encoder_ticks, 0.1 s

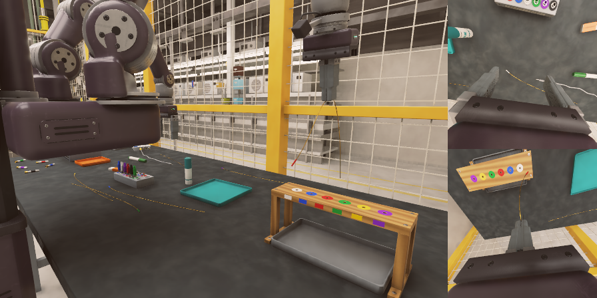R joints 39 15 14 101 9 43 -42, 394 -426 308, 17 0 -99, 6 100 1, 0. L joints 8 32 22 96 0 30 -8, 455 243 158, 0 0 -100, 0 100 0, 94. Torso joints 778. Base. Camera -174 -625 295, 74 65 -19, 66 -75 -1
2491,2217,2210,3197,2154,2533,1570,0,2139,2416,2296,3144,2049,2385,1956,94,778,0,0,2048

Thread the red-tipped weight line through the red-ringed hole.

2541,2255,2210,3161,2152,2533,1520,2,2139,2416,2296,3145,2049,2384,1956,94,778,0,0,2048
